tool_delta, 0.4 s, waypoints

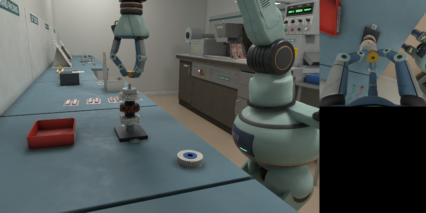R -76 81 688, 0 100 0, 99 0 16, 25, tips 0 -21 146, 18 10 147, -18 10 147. Base. Camera 264, 0 26 97, 100 -2 0

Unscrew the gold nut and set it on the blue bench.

R564540515499500517485t500515493i478489487m520490489
